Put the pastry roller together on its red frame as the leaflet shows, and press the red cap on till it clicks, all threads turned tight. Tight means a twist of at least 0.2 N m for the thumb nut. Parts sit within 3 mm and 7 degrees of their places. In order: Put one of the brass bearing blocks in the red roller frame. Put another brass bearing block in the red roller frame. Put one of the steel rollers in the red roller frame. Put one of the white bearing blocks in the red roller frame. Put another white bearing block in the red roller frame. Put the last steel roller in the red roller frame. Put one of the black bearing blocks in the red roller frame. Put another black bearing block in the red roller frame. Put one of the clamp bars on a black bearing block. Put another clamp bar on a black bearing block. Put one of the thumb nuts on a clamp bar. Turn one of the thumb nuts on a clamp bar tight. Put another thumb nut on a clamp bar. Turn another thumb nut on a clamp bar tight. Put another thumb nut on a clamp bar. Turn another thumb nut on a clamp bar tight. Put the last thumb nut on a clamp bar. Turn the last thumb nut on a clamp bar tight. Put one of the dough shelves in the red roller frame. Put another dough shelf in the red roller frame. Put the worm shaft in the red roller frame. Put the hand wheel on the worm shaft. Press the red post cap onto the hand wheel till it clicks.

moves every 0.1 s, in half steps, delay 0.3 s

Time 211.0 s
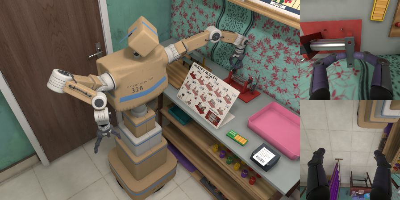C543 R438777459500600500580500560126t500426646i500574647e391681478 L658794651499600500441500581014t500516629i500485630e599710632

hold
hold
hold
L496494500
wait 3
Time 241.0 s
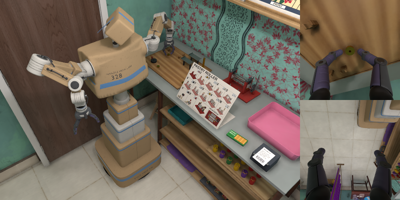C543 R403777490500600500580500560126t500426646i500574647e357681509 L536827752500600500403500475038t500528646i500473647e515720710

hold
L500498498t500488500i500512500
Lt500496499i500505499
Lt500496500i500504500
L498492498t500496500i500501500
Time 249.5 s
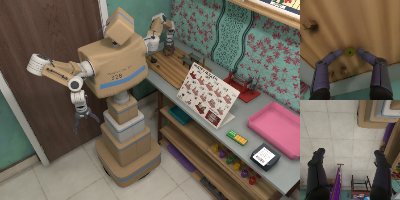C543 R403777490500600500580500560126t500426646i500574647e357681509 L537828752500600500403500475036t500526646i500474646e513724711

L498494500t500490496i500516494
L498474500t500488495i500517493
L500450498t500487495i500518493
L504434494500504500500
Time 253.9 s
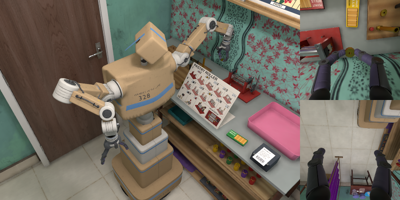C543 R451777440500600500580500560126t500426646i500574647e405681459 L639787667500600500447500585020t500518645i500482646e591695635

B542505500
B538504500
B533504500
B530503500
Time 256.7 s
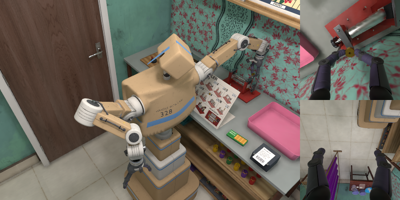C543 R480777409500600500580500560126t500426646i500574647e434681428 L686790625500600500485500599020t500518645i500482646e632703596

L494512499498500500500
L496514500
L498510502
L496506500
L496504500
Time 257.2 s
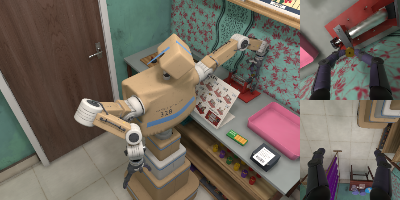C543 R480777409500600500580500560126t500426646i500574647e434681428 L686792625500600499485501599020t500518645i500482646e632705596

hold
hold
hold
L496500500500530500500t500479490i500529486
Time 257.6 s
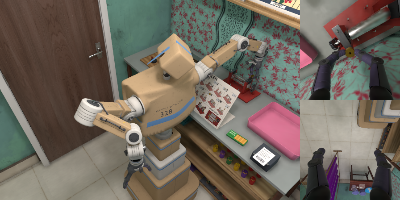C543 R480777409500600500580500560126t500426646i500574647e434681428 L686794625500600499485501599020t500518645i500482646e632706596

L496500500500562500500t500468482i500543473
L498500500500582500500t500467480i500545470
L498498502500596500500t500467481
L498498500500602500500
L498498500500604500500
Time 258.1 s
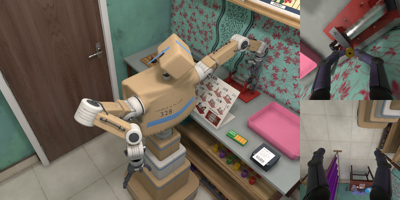C543 R480777409500600500580500560126t500426646i500574647e434681428 L686794625500600499515501599018t500517645i500483645e633705596

L498498500500602500500
L498498500500600500500
L498498500500602500500
L498498500500600500500
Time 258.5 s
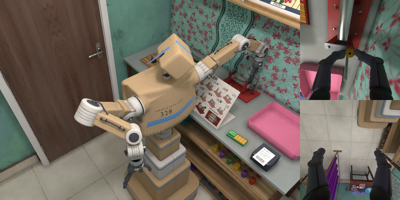C543 R480777409500600500580500560126t500426646i500574647e434681428 L686794625499600500578501563018t500517645i500483645e634706594

L498496500498590500500
L496496500498570500500
L496498500500540498500
L496496500500514498500
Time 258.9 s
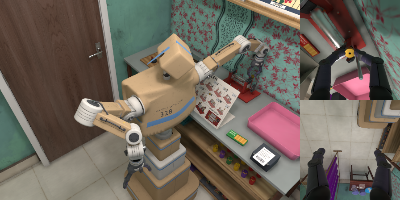C543 R480777409500600500580500560126t500426646i500574647e434681428 L686794625499600501600501493018t500517645i500483645e635707593

hold
hold
L496498500500496500500t500475488i500536480
L496498500500494500500t500491497i500514496
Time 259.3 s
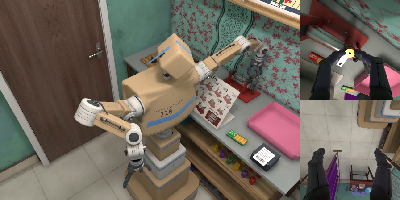C543 R480777409500600500580500560126t500426646i500574647e434681428 L686794625499600501595501468018t500517645i500483645e635707593

L496498500500494500500t500501500i500499500
L498498500500490500500t500503500i500497500
L498498500500466500500t500503500i500497500
L496496502500438500500
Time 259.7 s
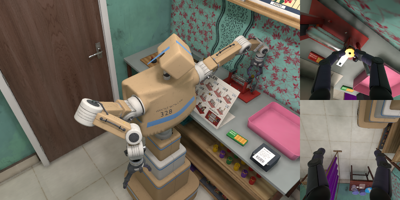C543 R480777409500600500580500560126t500426646i500574647e434681428 L686794625499600501595501470019t500518645i500482646e635707593

L496494502500416500500
L496494500500402500500
L496496500500396500500
L498496500500398500500i500499500
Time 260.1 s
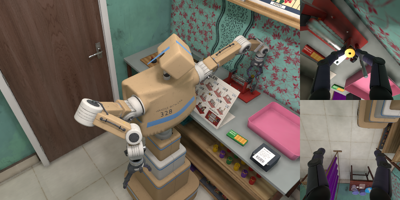C543 R480777409500600500580500560126t500426646i500574647e434681428 L686794625499600500600501494026t500521645i500479646e635707593

L498496500500396500500t500502500i500498500
L496494500502396500500
L496494500502398500500i500498500
L498494500500398500500t500501501
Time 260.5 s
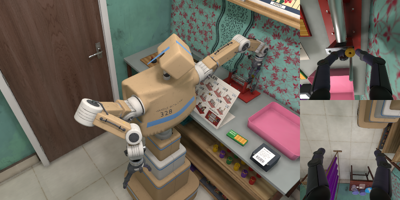C543 R480777409500600500580500560126t500426646i500574647e434681428 L686794625499600499577501564026t500522645i500479646e633706595

L498496500500410500500
L496496500500426500500
L496496500500458500500
hold
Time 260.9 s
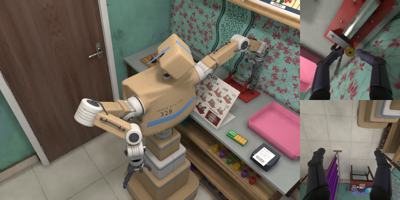C543 R480777409500600500580500560126t500426646i500574647e434681428 L686793625500600499502501600031t500524646i500476646e633706597

hold
Lt500495500i500504500
L498496502500510500500
L498496502500534500500t500495500i500504501
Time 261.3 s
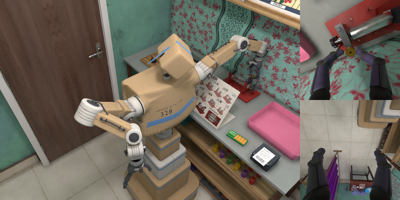C543 R480777409500600500580500560126t500426646i500574647e434681428 L686793625500600499475501597031t500524646i500476646e633707597

L498498500500560500500t500498499i500501500
L496496500500582500500t500486495i500518493
L496496500500596500500t500475488i500534482
L498496500500602498500t500472485i500537478
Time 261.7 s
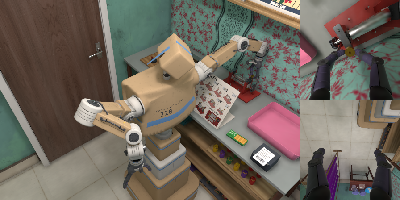C543 R480777409500600500580500560126t500426646i500574647e434681428 L686793625500600499487501599025t500521647i500479647e633707597

L498496500500602498500t500475487i500533482
L496494498500604500500t500476488i500533483
L496494498500604500500t500476489
L496494500498604500500
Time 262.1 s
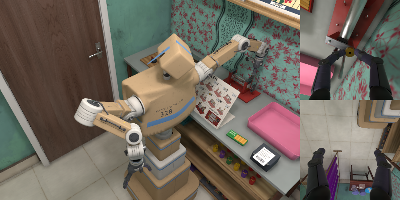C543 R480777409500600500580500560126t500426646i500574647e434681428 L686793625499600499559501581018t500517645i500482645e633705595

L496494500498602500500e508514495
L496494500500590500500t500476489i500532484
L496494500500574500500
L496496500498542498500t500478489i500530485
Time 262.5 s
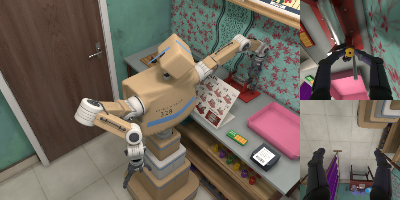C543 R480777409500600500580500560126t500426646i500574647e434681428 L686793625499600500597501525019t500517645i500482645e634705594

Lt500479490i500529486
Lt500480491i500528487
hold
Lt500485494i500521491
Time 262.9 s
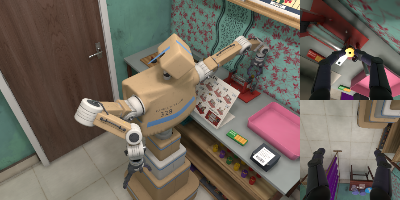C543 R480777409500600500580500560126t500426646i500574647e434681428 L686793625499600500596501472019t500517645i500482645e635707593

L496494500500496500500t500495498i500508498
L496494500500490500500t500501500i500499500
L496496500500468500500t500503500i500497500
L498496500500440500500t500503500i500496500
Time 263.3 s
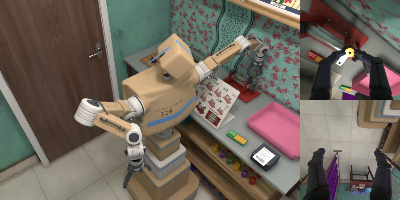C543 R480777409500600500580500560126t500426646i500574647e434681428 L686793625499600500596501472019t500518646i500482646e635707593

L498496500500416500500
L498496500500404500500
L498496500500400500500t500501500
L496496502502400500500t500502500i500499500
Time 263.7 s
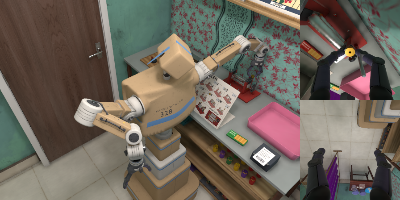C543 R480777409500600500580500560126t500426646i500574647e434681428 L686793625499600500599501513027t500522646i500478646e634706593

L496496502502398500500
L498496500500398500500
L498498500500398500500i500499500
L496498500500402500500
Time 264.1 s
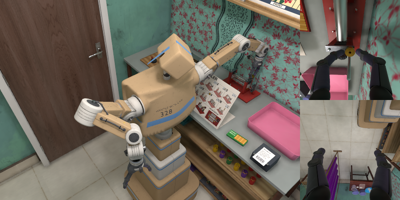C543 R480777409500600500580500560126t500426646i500574647e434681428 L686793625499600499570501572030t500523646i500477646e634705594

L496498500500412500500
L496496500500426500500
L496496500502456500500
hold
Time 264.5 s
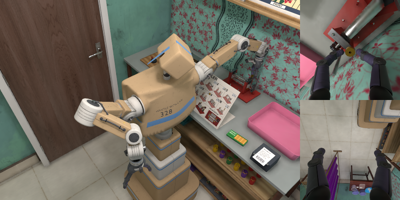C543 R480777409500600500580500560126t500426646i500574647e434681428 L686793625500600499495501600031t500524646i500476646e633706596

hold
L498496502
hold
hold
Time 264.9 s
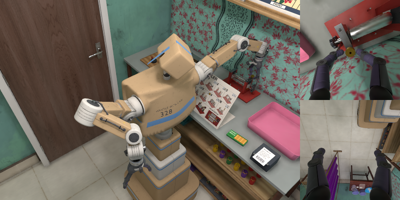C543 R480777409500600500580500560126t500426646i500574647e434681428 L686793625500600500475500597031t500524646i500476646e633706597

L496496500500502500500t500495500i500504500
L496496500500508500500
L498496500500532500500t500495500i500504500
L498496500498560500500t500499500i500501500
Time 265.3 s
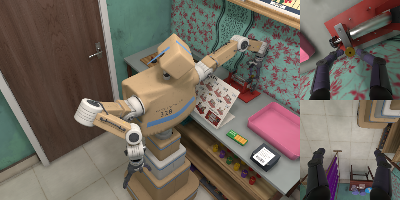C543 R480777409500600500580500560126t500426646i500574647e434681428 L686793625500600499476500597030t500523646i500477646e633706596

L498496500498584500500t500491497i500512496
L498496500500598500500t500479491i500528487
L496498500500602500500t500469483i500541475
L496496500500604498500
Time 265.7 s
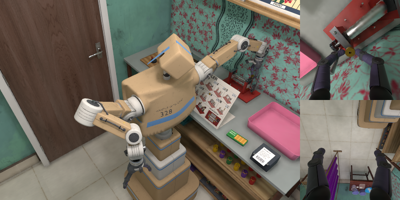C543 R480777409500600500580500560126t500426646i500574647e434681428 L686793625499600499516501599023t500520646i500481646e633706596

L496496500500604498500t500471485i500539477
L496496500500602500500t500473486i500537478
L496496500500602500500i500537479
L496496500498600500500t500474487i500536480
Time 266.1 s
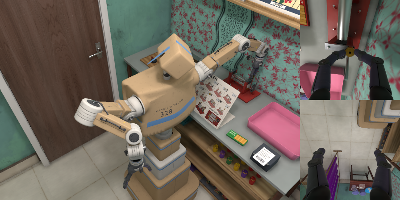C543 R480777409500600500580500560126t500426646i500574647e434681428 L686793625499600500574501567018t500517645i500483645e633705594

L496496500498588500500
L496496500500572500500e508516495
L496496500500544500500
Lt500477489i500533483
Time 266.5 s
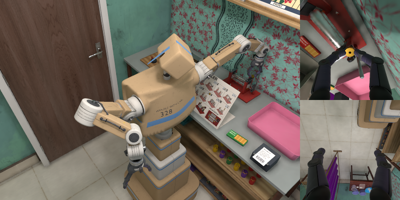C543 R480777409500600500580500560126t500426646i500574647e434681428 L686794625499600500600501491018t500518645i500483645e635706593

Lt500479491i500529486
Lt500485495i500521492
Lt500491497i500512496
L498496500500498498500t500497499i500504499
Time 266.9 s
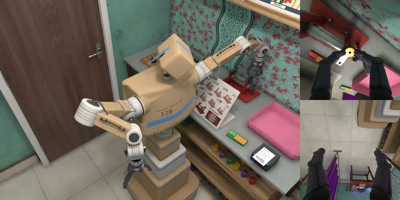C543 R480777409500600500580500560126t500426646i500574647e434681428 L686793625499600500596501472019t500518645i500483645e635708593

L498496500500490500500t500500499i500499500
L496496500500466500500t500503500i500498500
L498496500500440500500i500498500
L498496502500418498500
L498496502500402498500t500500499
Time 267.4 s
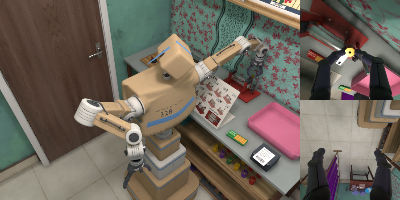C543 R480777409500600500580500560126t500426646i500574647e434681428 L686793625499600500598501478023t500520646i500481646e635707593

L496496500500398500500i500500499
L498496500500398500500t500501500i500499500
L498496500500398500500t500502501
L496496500500398500500i500498501
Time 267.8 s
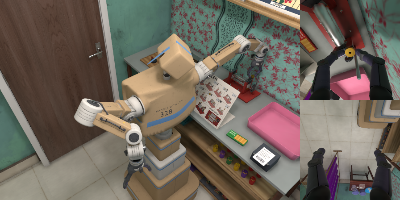C543 R480777409500600500580500560126t500426646i500574647e434681428 L686793625499600499591501541026t500521645i500479646e634706594

L496496502502398500500
L498496502502400500500t500501500
L498496500500410500500t500501500i500499500
L496498500500428500500
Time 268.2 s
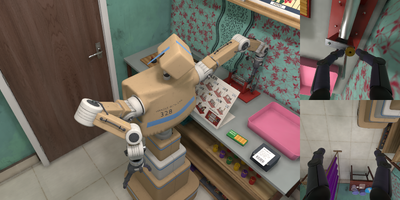C543 R480777409500600500580500560126t500426646i500574647e434681428 L686793625500600499538501593029t500523646i500478646e633705595

L496498500500458500500i500499500
hold
L496496500500498500500
hold
